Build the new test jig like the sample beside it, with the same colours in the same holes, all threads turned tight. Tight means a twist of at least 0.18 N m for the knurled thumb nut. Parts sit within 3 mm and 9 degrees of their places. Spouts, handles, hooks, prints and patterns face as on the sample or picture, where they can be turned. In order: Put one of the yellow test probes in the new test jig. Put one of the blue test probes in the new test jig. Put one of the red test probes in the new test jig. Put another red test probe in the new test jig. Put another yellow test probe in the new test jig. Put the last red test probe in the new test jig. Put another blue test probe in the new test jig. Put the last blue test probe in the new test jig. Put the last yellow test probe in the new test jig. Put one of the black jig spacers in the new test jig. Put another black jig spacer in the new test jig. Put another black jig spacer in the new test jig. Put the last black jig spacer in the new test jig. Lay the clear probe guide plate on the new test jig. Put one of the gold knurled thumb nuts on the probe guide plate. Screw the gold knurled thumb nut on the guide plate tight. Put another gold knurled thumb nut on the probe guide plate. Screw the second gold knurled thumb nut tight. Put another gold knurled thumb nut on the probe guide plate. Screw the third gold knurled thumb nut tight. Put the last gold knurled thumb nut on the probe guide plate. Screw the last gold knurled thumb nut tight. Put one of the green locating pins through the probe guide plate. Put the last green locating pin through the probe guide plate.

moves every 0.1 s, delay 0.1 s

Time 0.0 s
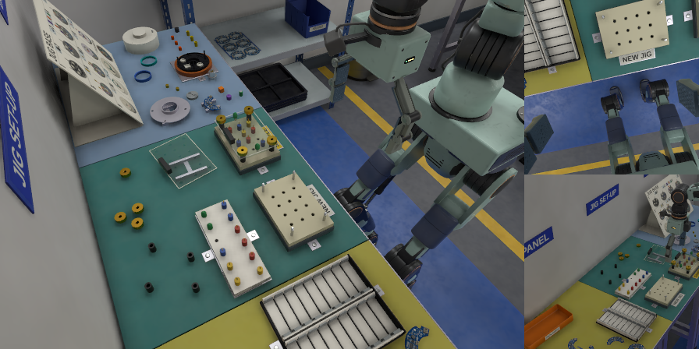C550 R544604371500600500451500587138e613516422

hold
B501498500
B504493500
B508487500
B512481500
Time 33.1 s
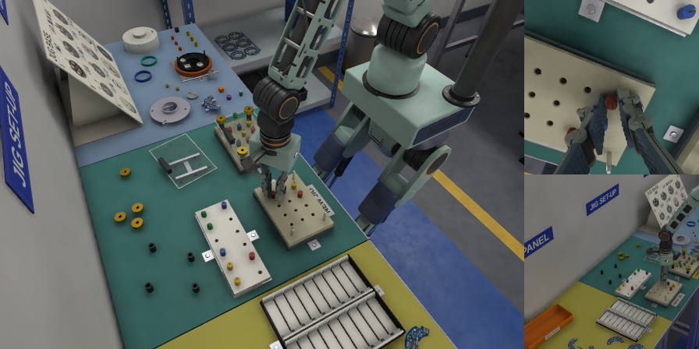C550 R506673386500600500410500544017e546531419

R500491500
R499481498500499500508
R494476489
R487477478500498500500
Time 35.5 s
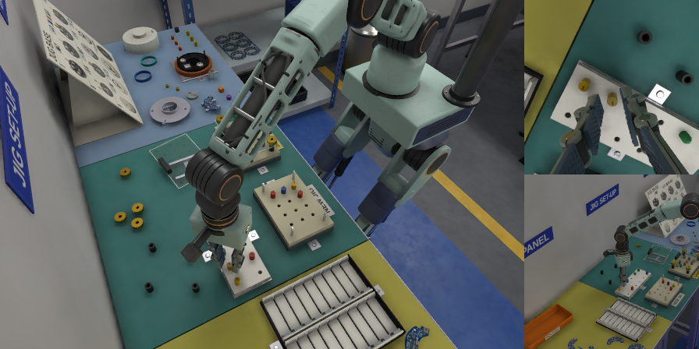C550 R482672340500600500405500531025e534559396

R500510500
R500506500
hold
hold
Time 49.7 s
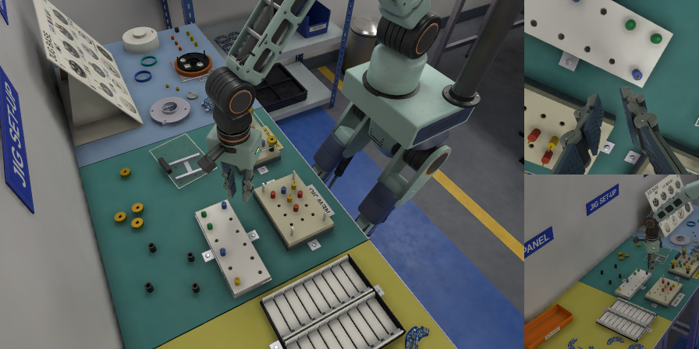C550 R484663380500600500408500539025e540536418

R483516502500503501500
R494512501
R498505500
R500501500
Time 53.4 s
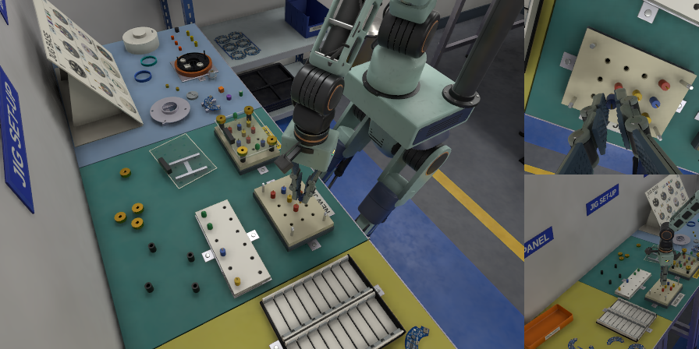C550 R524659374499600500410499543011e561524421

R512518498
R502514500
R500506500
hold
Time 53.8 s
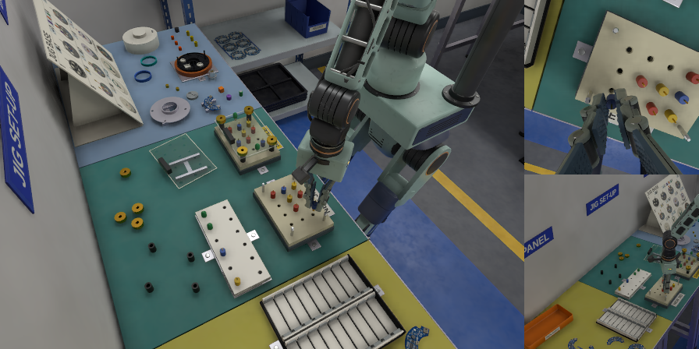C550 R530664373500600500410500543011e561526417

R500500500
hold
hold
R500507500
R500514501
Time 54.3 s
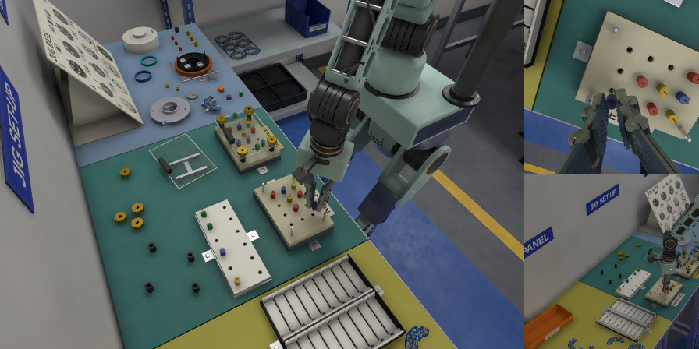C550 R530665373500600500410500543011e561526417

R501517501
R501516500
R500516500
R500515500
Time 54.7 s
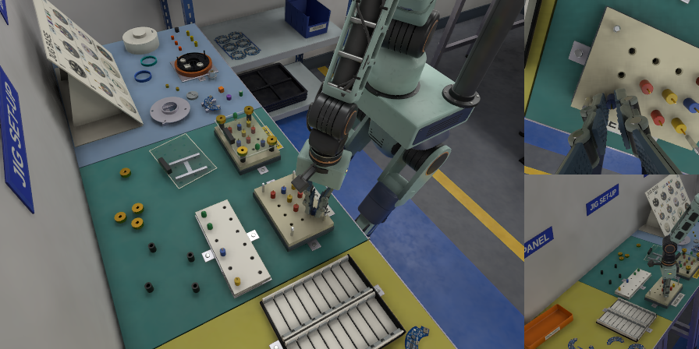C550 R530672373500600500410500543011e559528413

R500512500
hold
hold
R500507500
R500504500
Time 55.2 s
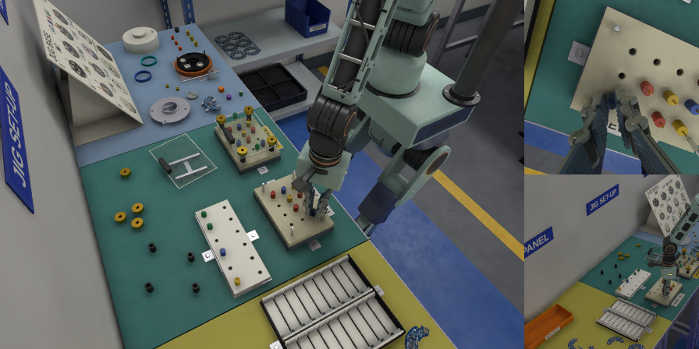C550 R530672373500600500410500543011e558529412

R500501500
R500500500
hold
hold
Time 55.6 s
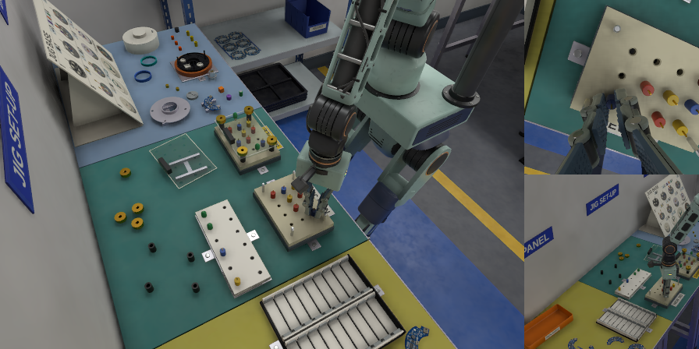C550 R530672373500600500410500543011e558529413

hold
R500501500500500500510
R500501500500500500505
hold
hold
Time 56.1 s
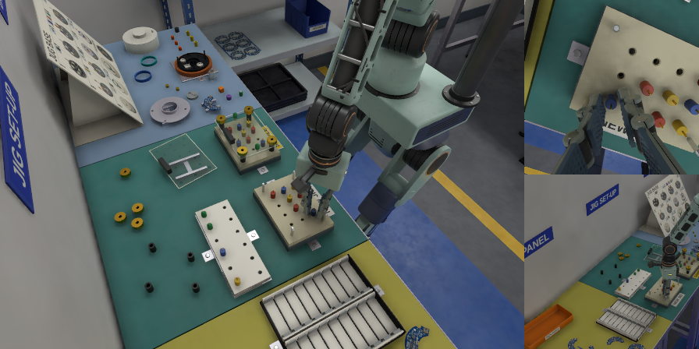C550 R530672373500600500410500543017e558529413

R500499500
R500490500
R498481499500500500508
R487477494
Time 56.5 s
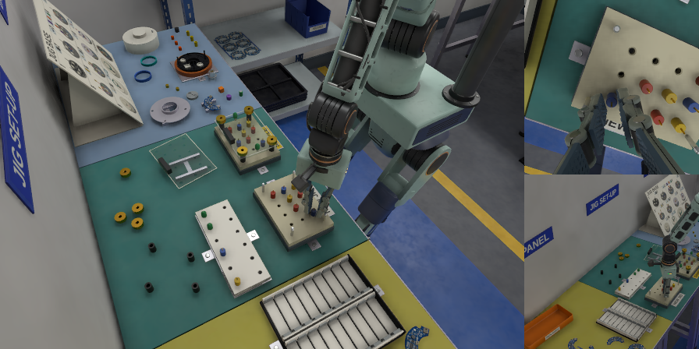C550 R530669373500600500410500543017e559528414

R473478488
R460487482
R453496479
R449501477
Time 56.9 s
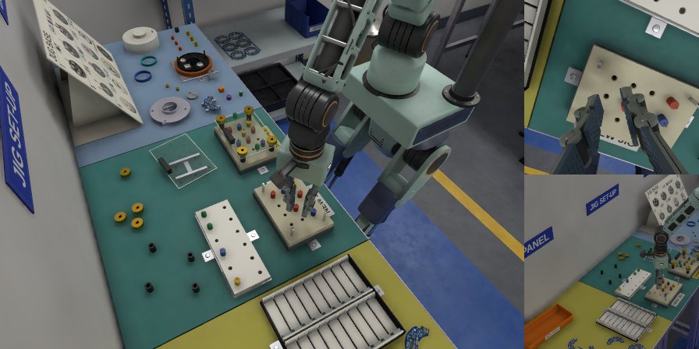C550 R517662367500600500410500543025e557528416

R448501477
R449501478
R449501477
R450502477
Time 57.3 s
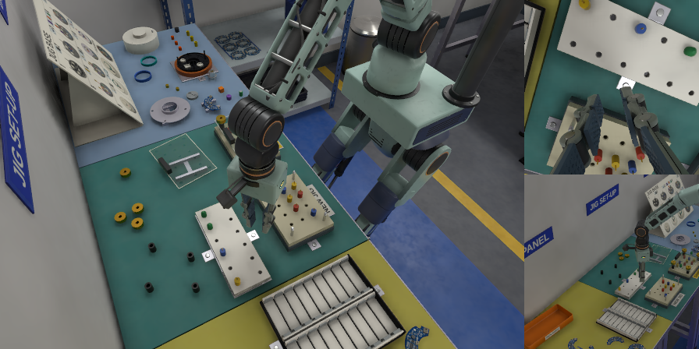C550 R495662357501600501410500543025e544538408

R452505479499501501500
R467513485
R483518493
R495514497
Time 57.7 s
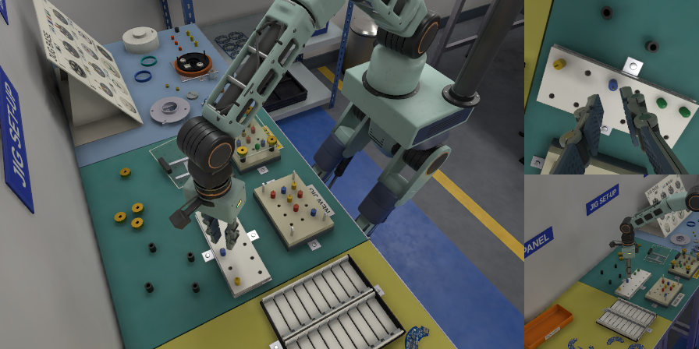C550 R478666350501600501410500543025e533551403

hold
hold
hold
hold
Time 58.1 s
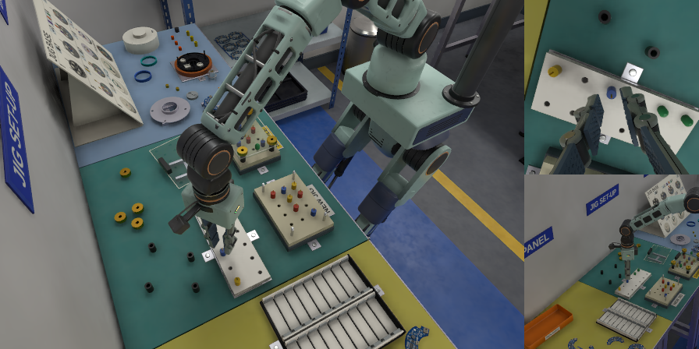C550 R478668349500600500410500543025e532554401

R499505499
R499510499
R500513500
R500512500
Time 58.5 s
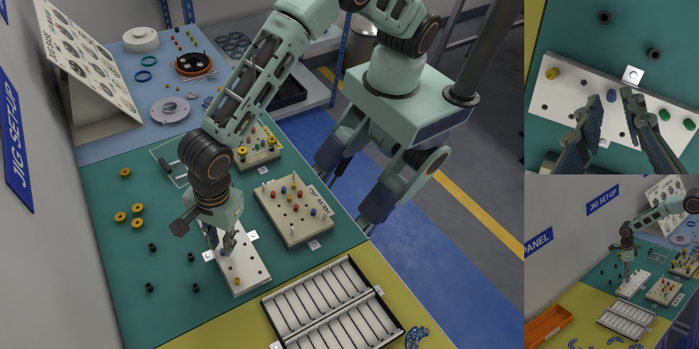C550 R477671349500600500410500543025e532555401

R500512500
R500510500
R500506500
hold
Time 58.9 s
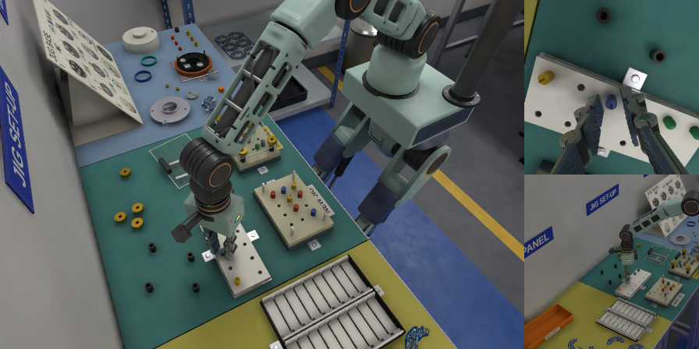C550 R477676349500600500410500543025e531557400

hold
R500500500500500500475
hold
hold
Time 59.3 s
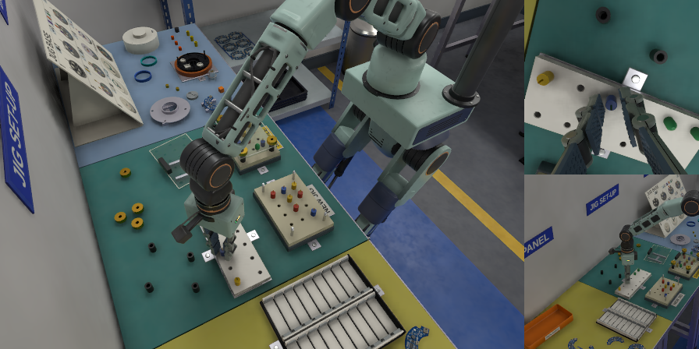C550 R477676349500600500410500543017e530557400

hold
hold
hold
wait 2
R500493500e504497499
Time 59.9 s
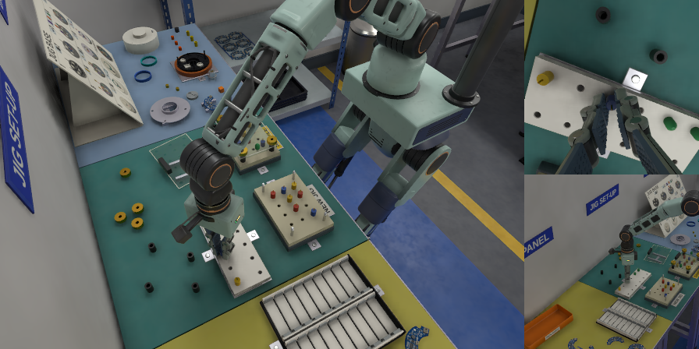C550 R477676349500600500410500543011e530557400

R500484500e506492501
R500471500e507486505
R502464502e509482508
R514468509
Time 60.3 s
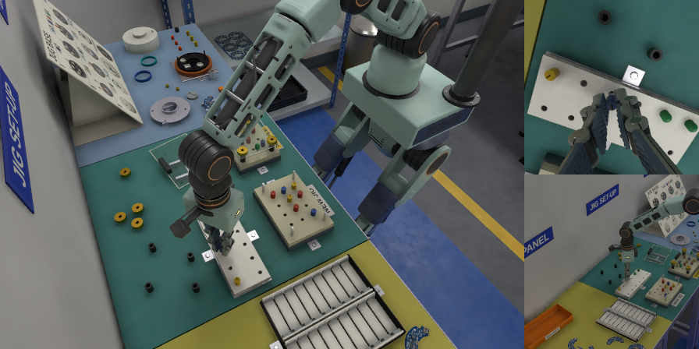C550 R477669349500600500410500543011e533554401

R528477518
R537488524
R542496527
R543500527
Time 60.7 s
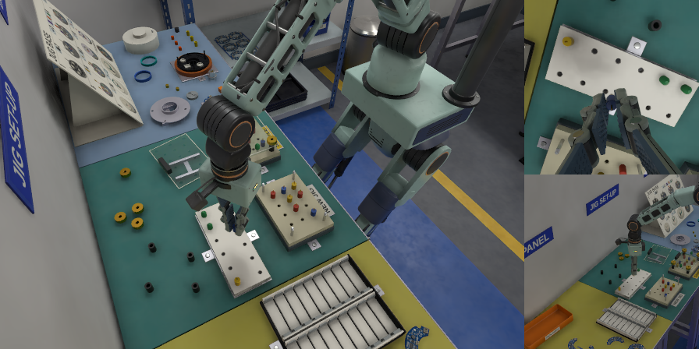C550 R488659356499600499410500543011e541541408

R543501528
R542503527
R538506524
R526512516
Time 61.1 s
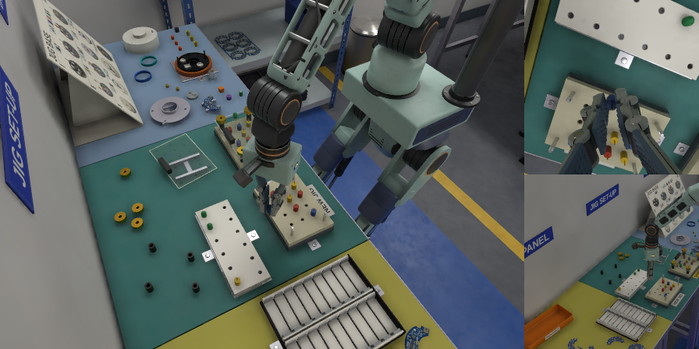C550 R506659368499600499410500544011e551530415

R512517508
R503513503
hold
R500500500
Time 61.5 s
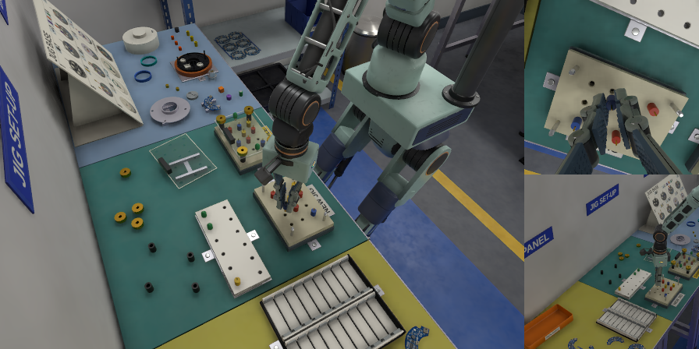C550 R513665372500600500410500543011e553530416

hold
hold
hold
R500507501
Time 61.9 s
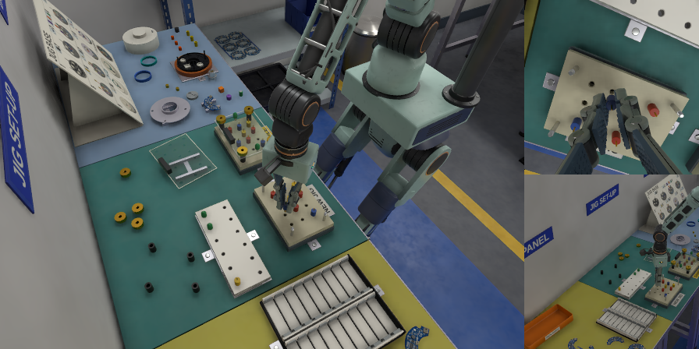C550 R513665372500600500410500543011e553530416

R500515502
R500518501
R500516500
R501515500
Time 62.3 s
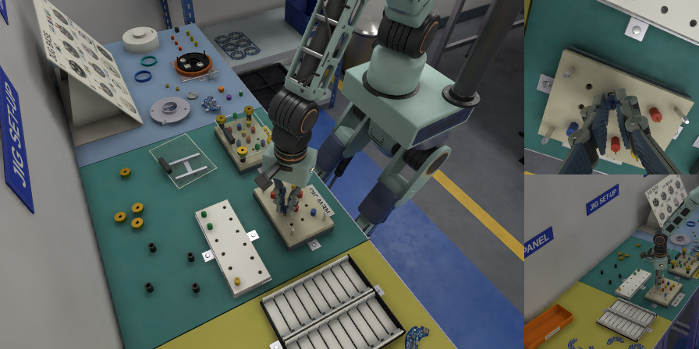C550 R513670373500600500410500543011e551532414

R500514500
R500512501
hold
hold
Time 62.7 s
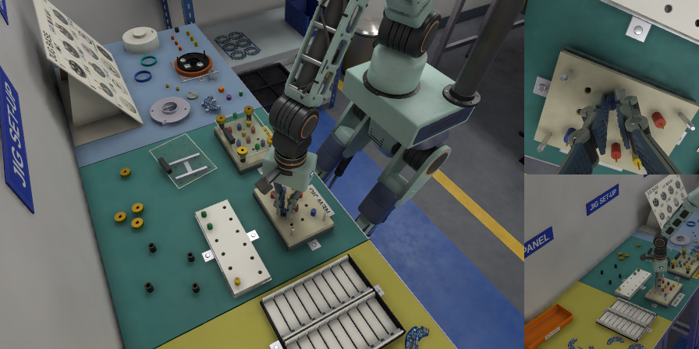C550 R513672373500600500410500543011e549533412

R500508501
R500504501
R500502501
R500500500
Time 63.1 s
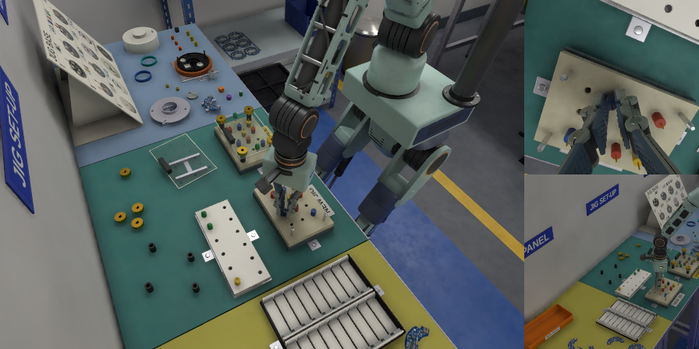C550 R513672373500600500410500543011e550533412

hold
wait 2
R500501500500500500510
R500501501500500500505
hold
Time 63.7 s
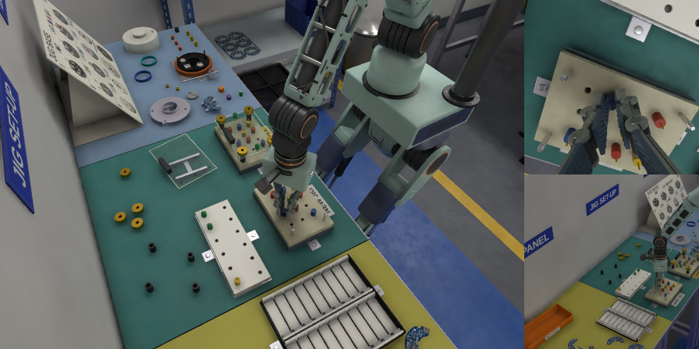C550 R513672373500600500410500543012e550533412

hold
R500499499
R500491499
R499482498500500500508
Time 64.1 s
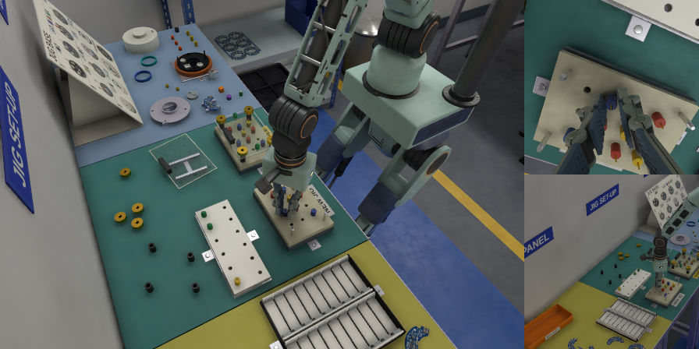C550 R513672373500600500410500543017e549533412

R494477491
R486479480
R479489469
R475497463
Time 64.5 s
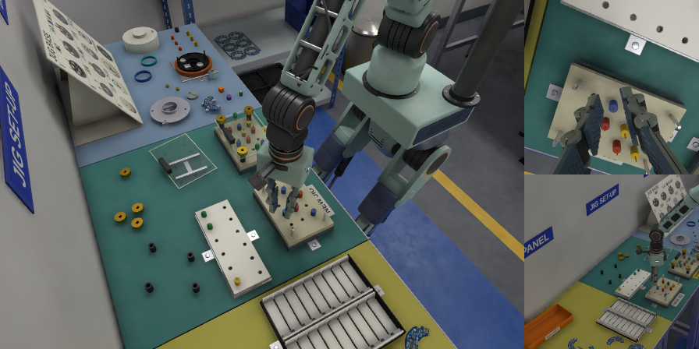C550 R509663367500600500410500544025e551531414

R473501459
R473501459
R473501459
R473501460
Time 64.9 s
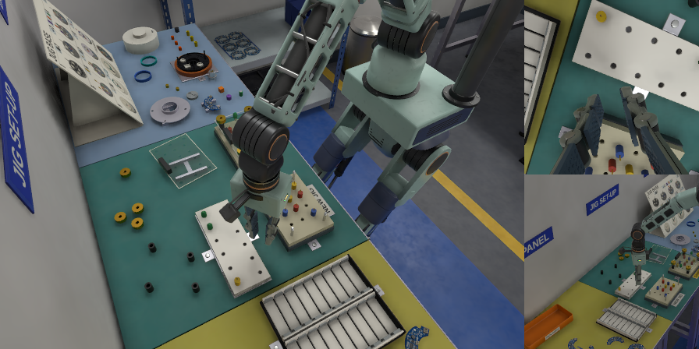C550 R498663350500600501410500543024e545541405

R474502461
R476504464
R483511475
R492515488
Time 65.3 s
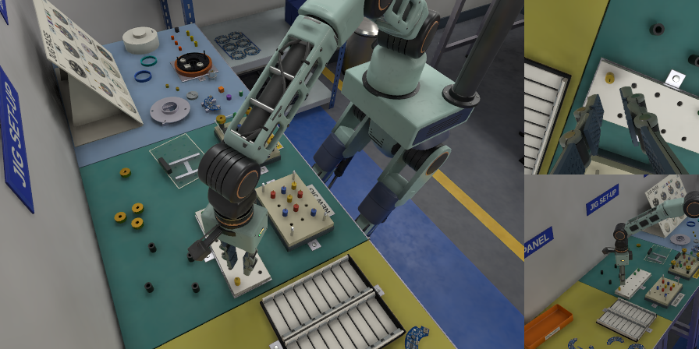C550 R488664334500600501410500543025e538555395

R497511496
hold
hold
R500500500
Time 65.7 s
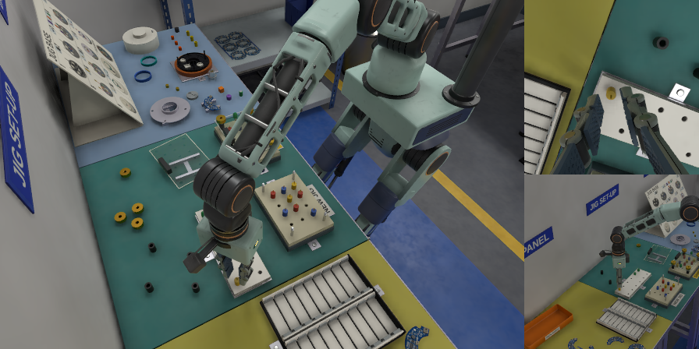C550 R486668332500600500410500543025e536560393

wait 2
R501505500
R501510500
R501512500
R500512500
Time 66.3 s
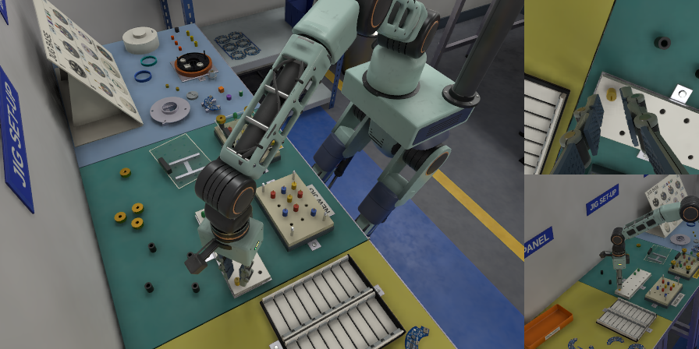C550 R486670332500600500410500543025e536560392

R500511500
R500510500
R500506501
hold
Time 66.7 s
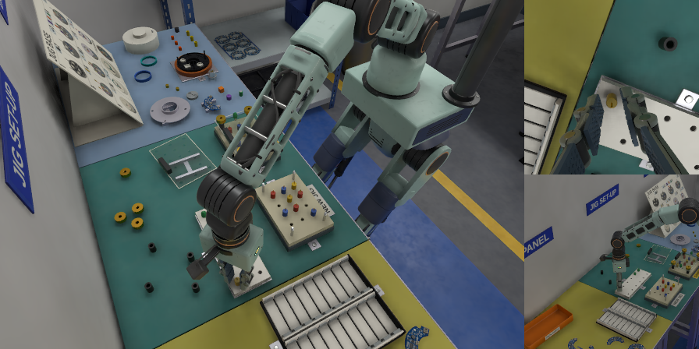C550 R486675332500600500410500543025e535563391

R500500500
R500500500500500500475
hold
hold
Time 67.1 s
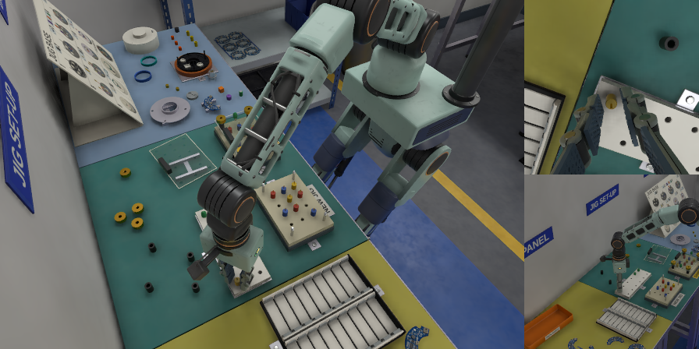C550 R486676332500600500410500543021e535563391

hold
hold
hold
hold
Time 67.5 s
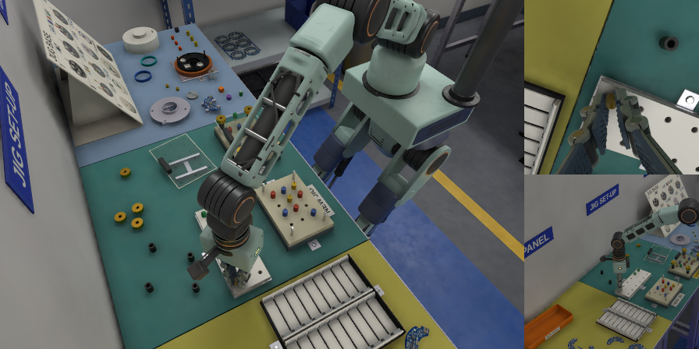C550 R486676332500600500410500543011e535563391

hold
R500493500
R500484500
R500470500
R502462502500499499500
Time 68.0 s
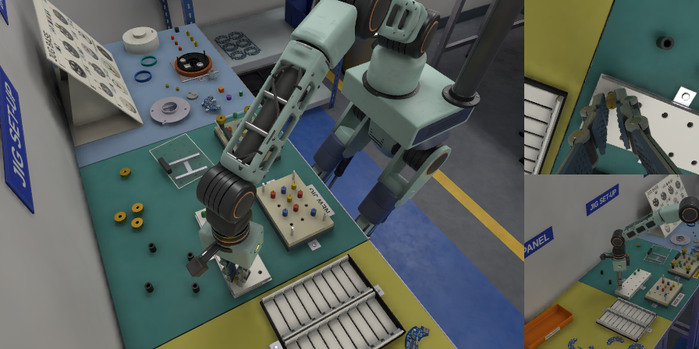C550 R486671332500600500410500543011e536561392

R513465514500496499500
R524476527500494500500e520462519
R532487536501492500500e523460522
R536496539501491500500
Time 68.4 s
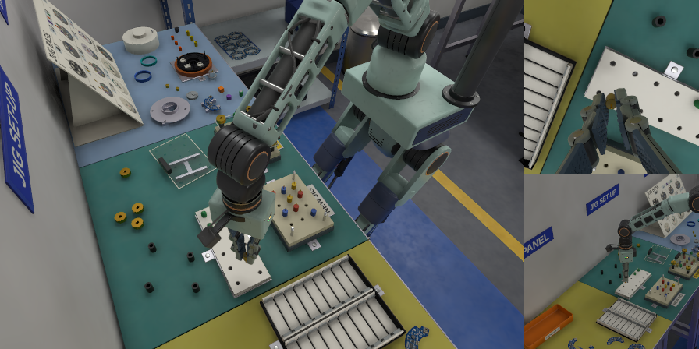C550 R493658340500600499407500537011e541548399

R536500540501491500500
R537500541501491499500
R536503540501491499500
R533507537501492499500
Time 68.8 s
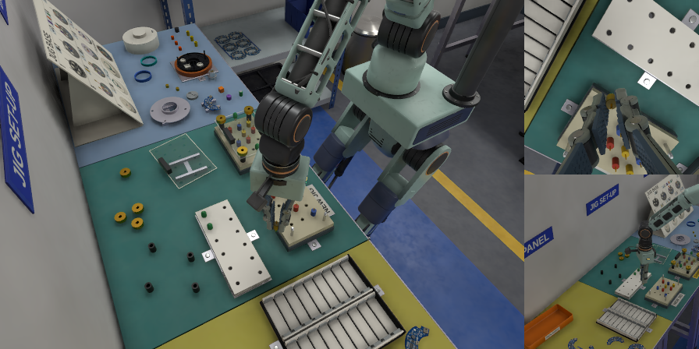C550 R509658357499600499403500524011e550534410

R522514525501495499500
R510520511
R502516502
R500507500
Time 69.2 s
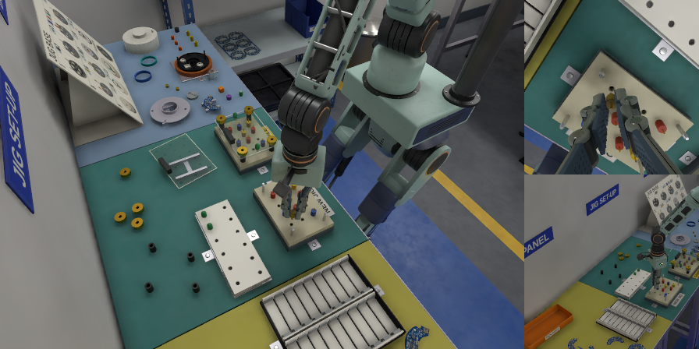C550 R517665366500600500402500518011e553530415

R500500500
hold
hold
R500507500
R499514500
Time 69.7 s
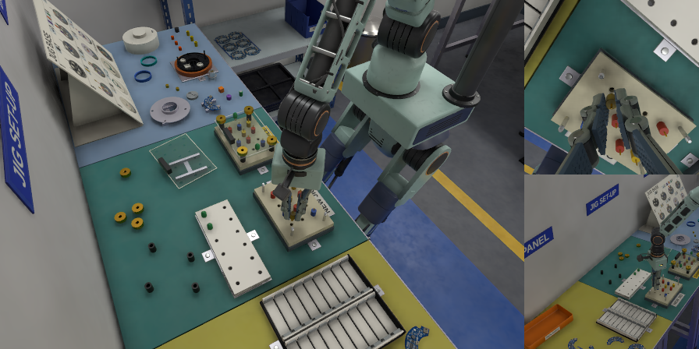C550 R517665366500600500402500518011e553531414

R499517500
R500515500
R500515500
R500514500
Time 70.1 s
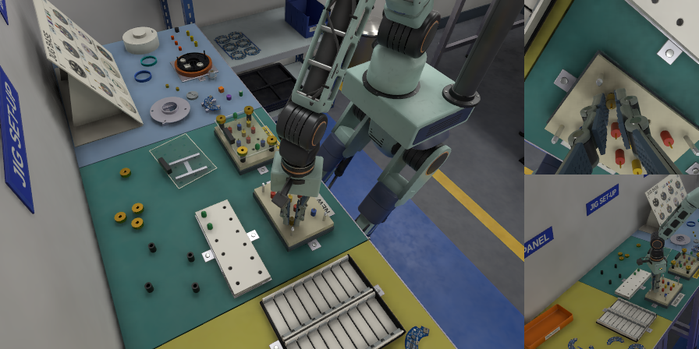C550 R517671366500600500402500518011e550534411

R500512500
hold
hold
R500508500
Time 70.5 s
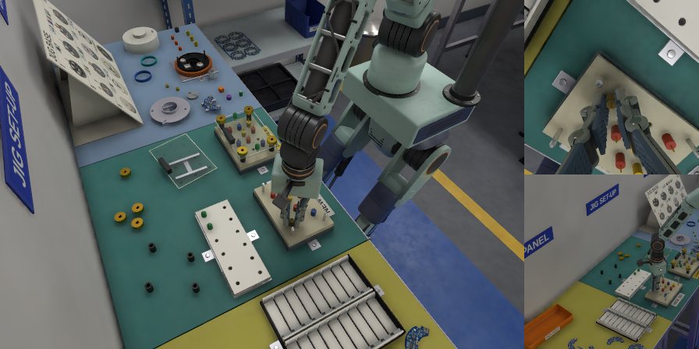C550 R517672366500600500402500518011e549534410

R500504500
R500502500
R500500500
hold
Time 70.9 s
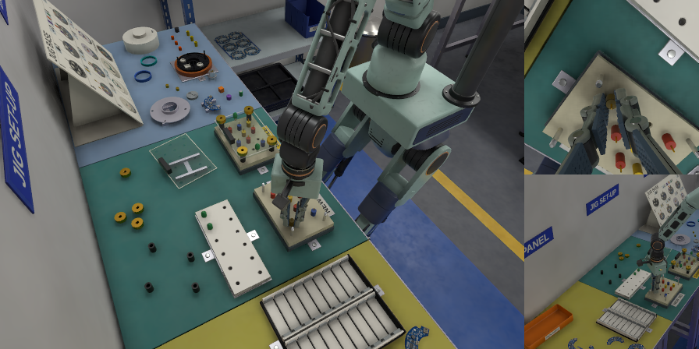C550 R517672366500600500402500518011e550534410

hold
hold
R500501500500500500510
R500501500500500500505
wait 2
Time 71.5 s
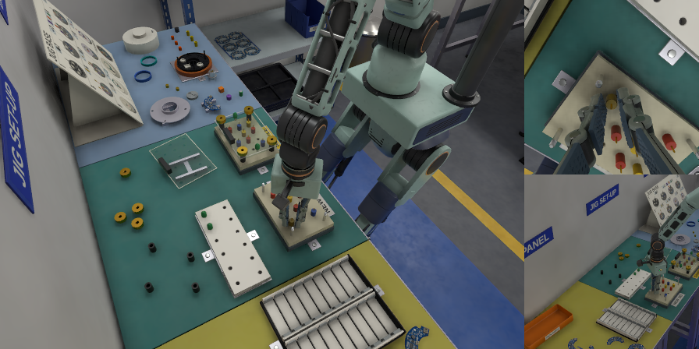C550 R517672366500600500402500518017e549534410

R500499500
R500491500
R500481501500500500505
R500476509500502500500
R500477520500504500500
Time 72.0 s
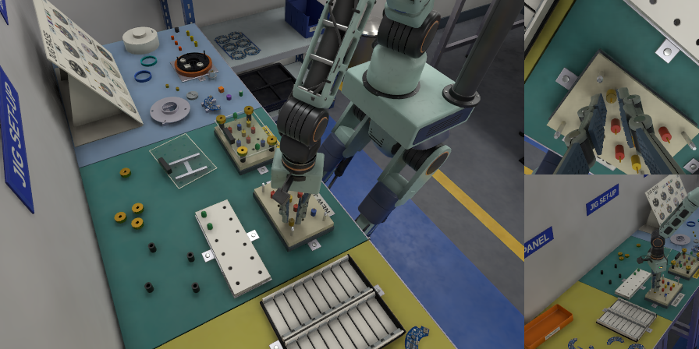C550 R517667367500600500402500519020e551532412

R499486531500507500500
R499496537500509500500
R500505529500507500500
R500509517
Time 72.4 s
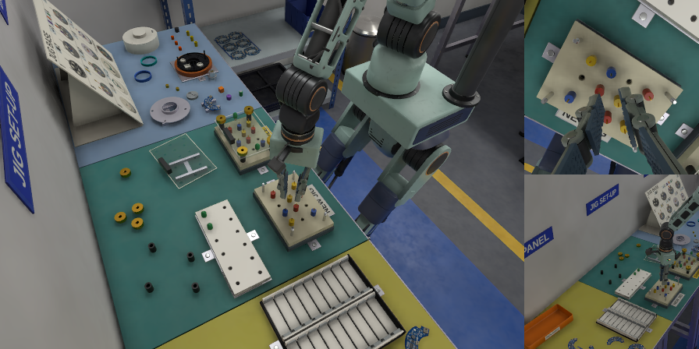C550 R516662380500600500404500529022e555526421

R500507507501501500500
R499503502
hold
hold
R501505500
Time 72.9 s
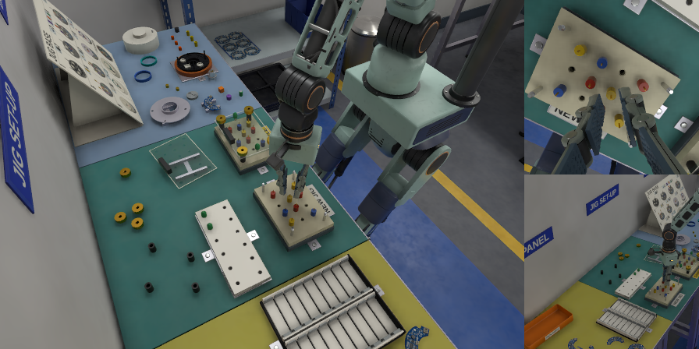C550 R516665383500600500405500531022e554526422

R501510500
R500512500
R500512500
R500511500
